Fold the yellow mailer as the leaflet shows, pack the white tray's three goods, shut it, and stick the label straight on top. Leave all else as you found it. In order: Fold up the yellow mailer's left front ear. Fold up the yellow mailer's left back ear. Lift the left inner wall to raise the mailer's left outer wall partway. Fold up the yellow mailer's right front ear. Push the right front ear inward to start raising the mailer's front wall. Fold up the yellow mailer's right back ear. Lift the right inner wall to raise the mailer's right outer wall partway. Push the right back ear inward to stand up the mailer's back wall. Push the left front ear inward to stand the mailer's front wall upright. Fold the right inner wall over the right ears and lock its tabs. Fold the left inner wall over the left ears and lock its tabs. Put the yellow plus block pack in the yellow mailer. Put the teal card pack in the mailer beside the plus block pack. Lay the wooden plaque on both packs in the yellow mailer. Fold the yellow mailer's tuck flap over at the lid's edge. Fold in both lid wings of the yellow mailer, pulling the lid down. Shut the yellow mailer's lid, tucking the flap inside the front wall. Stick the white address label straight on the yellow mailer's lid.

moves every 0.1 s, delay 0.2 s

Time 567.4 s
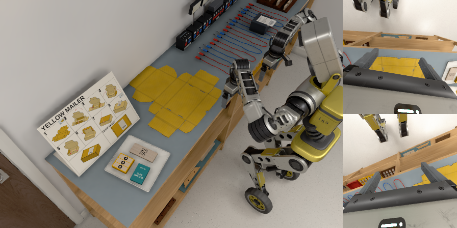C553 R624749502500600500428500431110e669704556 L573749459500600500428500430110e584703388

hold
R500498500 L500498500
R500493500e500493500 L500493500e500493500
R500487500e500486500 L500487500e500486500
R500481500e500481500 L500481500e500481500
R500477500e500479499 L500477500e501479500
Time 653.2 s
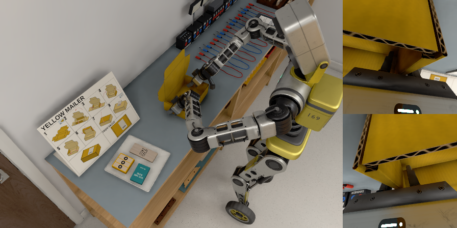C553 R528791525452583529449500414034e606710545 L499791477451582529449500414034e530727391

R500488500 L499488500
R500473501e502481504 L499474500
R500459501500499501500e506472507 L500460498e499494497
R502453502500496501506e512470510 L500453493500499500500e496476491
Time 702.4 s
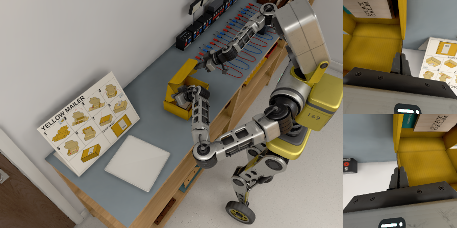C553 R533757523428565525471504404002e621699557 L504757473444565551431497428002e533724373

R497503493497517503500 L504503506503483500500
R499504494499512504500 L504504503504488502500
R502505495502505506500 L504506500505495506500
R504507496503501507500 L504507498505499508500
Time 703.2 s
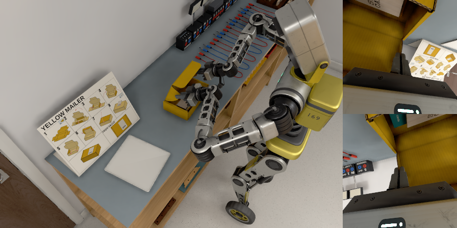C553 R533760519430552548443498418002e609706548 L508760475424553538457503410002e533733384

R508514496509499515500e495523492 L507513495507502516500
R507514498510497513500e497521493 L505512496505504515500
R506513500510495510500e500517496 L503511496503506514500
R504509500507495506500e503512500 L502508497501505510500
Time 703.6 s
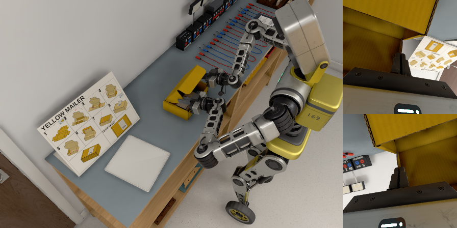C553 R537765517420528553444496417002e607714545 L511765473415528544455504411002e538740380

Re503507501
hold
hold
L500500501499500500520
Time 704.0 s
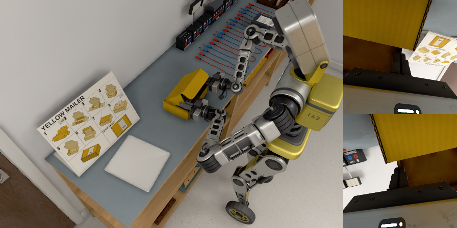C553 R539768516414513550450500414002e607719544 L512768471414513550450500414002e540742377

hold
hold
hold
L502499498
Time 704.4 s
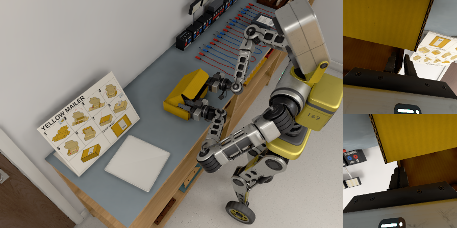C553 R538768516414513549450500413002e607719544 L512769471415514550449500414022e540742377

L511497493
L519496486
L519496477499502499500
L510496472496504498500
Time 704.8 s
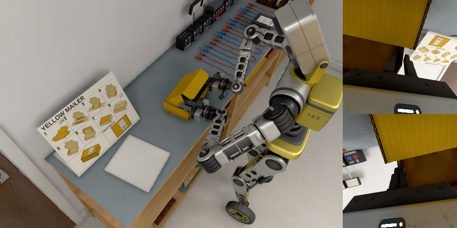C553 R539768516414513549450500413002e607719544 L514768470415514550449500414022e540742376

L494496474492507497500
L482494480489510497500
L481491490488511496500
L485489499487512495500
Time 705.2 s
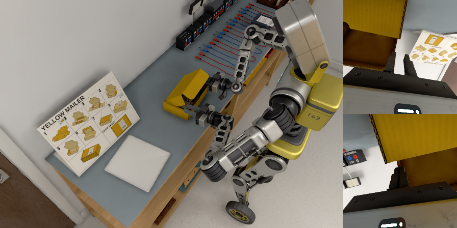C553 R539768516414513549450500413002e607719544 L518766459418520554444496417022e542735363

L487488503487512495500
L488488503487512495500
L488488503487511495500
L489488504487511495500
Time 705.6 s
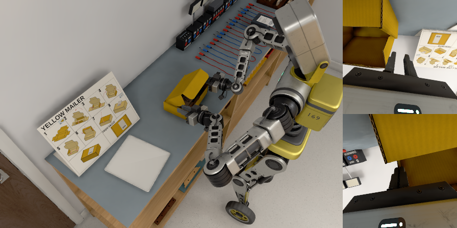C553 R539768516414513549450500413002e607719544 L511761457430536562430485430022e543721354

L491489504487512495500
L492489504487512496500
L494489505487512496500
L497489506486512495500e490482511
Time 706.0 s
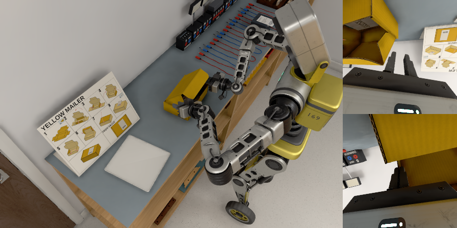C553 R539768516414513549450500413002e607719544 L506756459445553565418478447022e542712353

L499489507486512495500
L500489507487512495500
L501490507487512495500
L503490508487512495500
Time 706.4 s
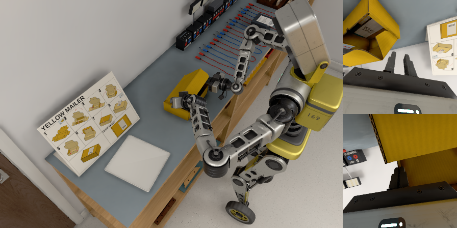C553 R539768516414513549450500413002e607719544 L504751461460568561409475468022e538705357

L505490509487512495500
L506490509487512495500
L507491509486512495500
L508492510486512495540
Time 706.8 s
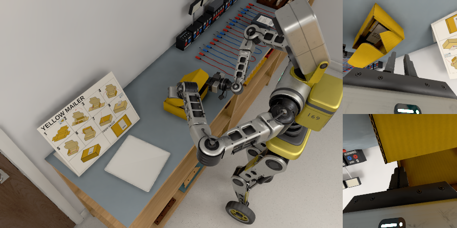C553 R539768516414513549450500413002e607719544 L505746465476582552403478489022e534700365

L509492512487512496540
L510494512488512496537
L512496513487511495500
L513498515487511495500
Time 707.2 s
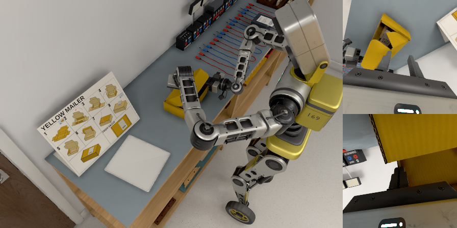C553 R539768516414513549450500413002e607719544 L509742469491592537402485512060e529695378

L516501518487512496500e497490540
L518504519487512496500
L520505520487512496500
L521507520487511496496
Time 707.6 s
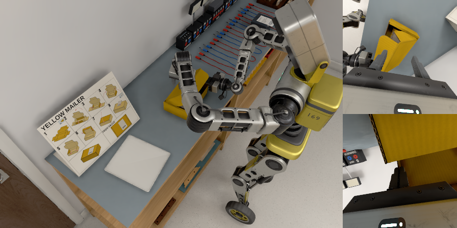C553 R539768516414513549450500413002e607719544 L514741475501598522404495528066e527691394

L521510522488511496500
L518514521490509496500
L513518517494505498500
L508517511
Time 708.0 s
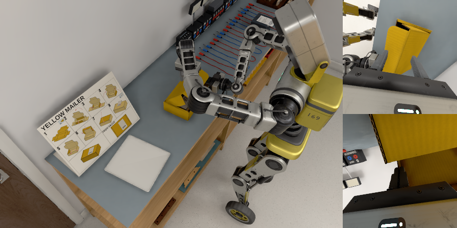C553 R539768516414513549450500413002e607719544 L523743483510600501411508545062e528691414

L503510505
hold
hold
hold
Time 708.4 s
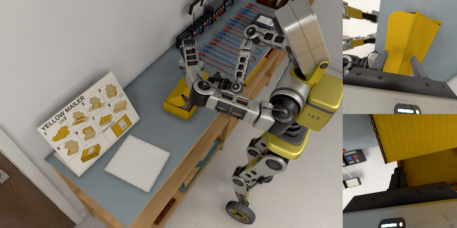C553 R539768516414513549450500413002e607719544 L528750490512599492415514550062e530694422

hold
L500506500501500501493e499500498
L501512500502500502487e499499496
L500511500504499507500e498498493
L498506501506499511496
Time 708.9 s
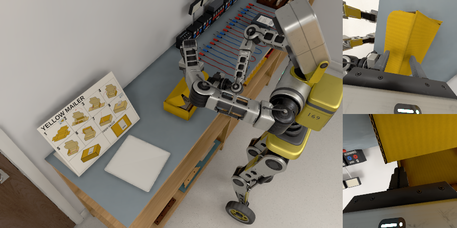C553 R539768516414513549450500413002e607719544 L528752490511599494414513550049e530694422

L497506502507500512500
L495508503507501511492
L493508504507500511500
L493509504506500512490
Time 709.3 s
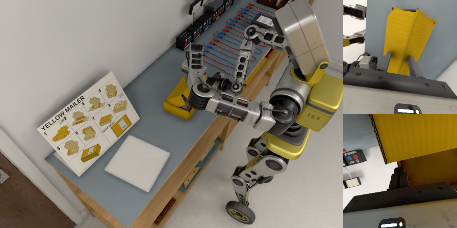C553 R539768516414513549450500413002e607720544 L527755490495600503413494550040e529693418

L494506503506500511500
L497506502505500509500
L496505502505500508497
R500500501500501500512 L496504502504500508500
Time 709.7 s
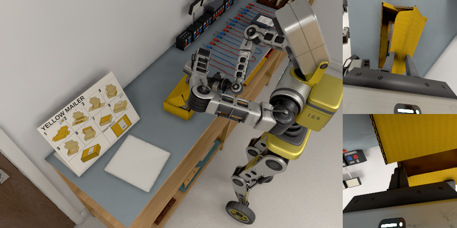C553 R539768516414513549450500413002e607720544 L525757492479597513416475548030e528692414

R501501501 L497504501502500505500
R503503501e507508504
R512503496e513516507
R523501491e517521508 L499502500500500500500
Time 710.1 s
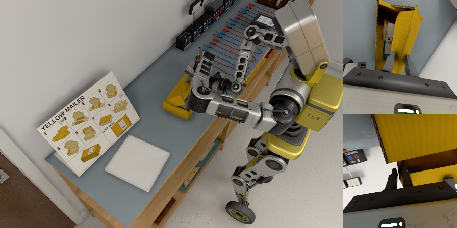C553 R539768517415513550449500414014e607720544 L524757492470594517419465547028e528692413

R533499494503499498500e525523512 L499503500501500501500
R538497504507499496518e534521517 L500504499501500502500
R533496521512499495500e541512522 L501506498501499504500
R522494534516499495500e543500525 L502507497502499505504
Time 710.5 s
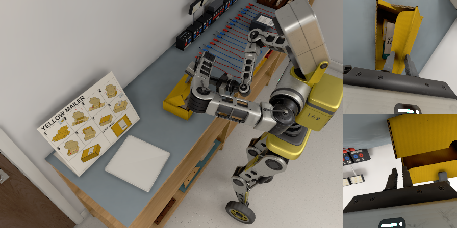C553 R550769514414514550450504413015e615728548 L524757492469593519419464547028e528692413

R511493540518499494500e536488523 L504509496502500504500
R504492541518498494500e532484519 L506511496502500504500
R501492542518498495500e532484517 L506513496504500507500
R503492543518499495500e529482514 L506514496505500510500
